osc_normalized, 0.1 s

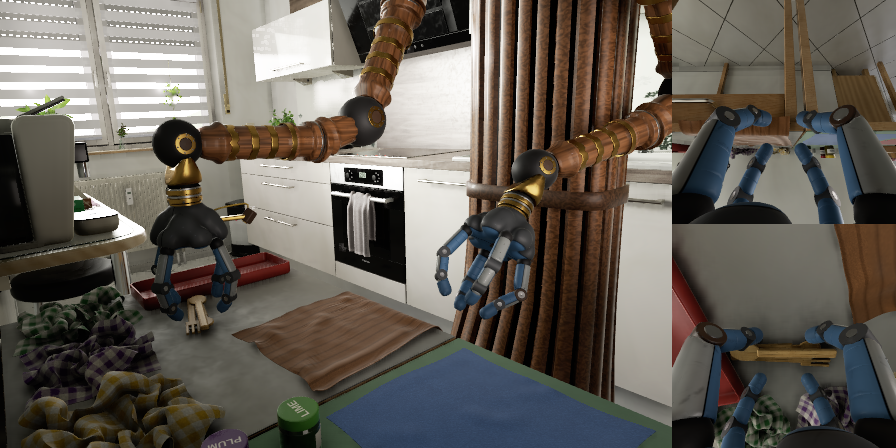R 749 -163 796, 0 0 -100, 87 50 0, 87, tips 0 -54 179, 53 0 179, 0 53 179, -53 0 179. L 386 157 788, 70 0 -71, -50 71 -49, 56, tips 0 38 179, 38 0 179, 0 -38 179, -37 0 179. Base. Camera 1007 630 1100, -58 -79 -22, -80 60 -5

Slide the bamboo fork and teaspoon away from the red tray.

[0.002, -0.011, -0.016, 0.000, 0.000, 0.000, 0.11, 0.000, 0.000, 0.000, 0.000, 0.000, 0.000, 0.000, 0.000, 0.000, 0.000, 0.000, 0.000, 0.000, 0.000, 0.000, 0.000, 0.000, 0.000, 0.43, 0.000, 0.000, 0.000, 0.000, 0.000, 0.000, 0.000, 0.000, 0.000, 0.000, 0.000, 0.000, 0.000, 0.000, 0.000]
